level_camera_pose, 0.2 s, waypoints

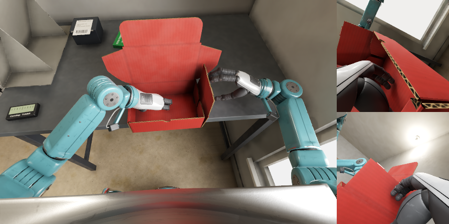R 155 427 337, -85 52 8, -50 -84 21, 70, tips 15 5 124, 21 90 125, 4 89 125. L -52 501 311, 0 92 39, -100 3 -8, 72, tips 12 -3 124, 20 -92 125, 4 -88 125. Base. Camera 1369, 0 86 51, 100 0 0
R539607334415552508450416521070t500500500i500500500m500500500 L487625328500592539400503492072t500500500i500500500m500500500 B500500500

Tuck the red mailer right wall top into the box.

R533606337419559503441420509070i499500501 L486628328499593538400502492057t503492500i501507500m500501500
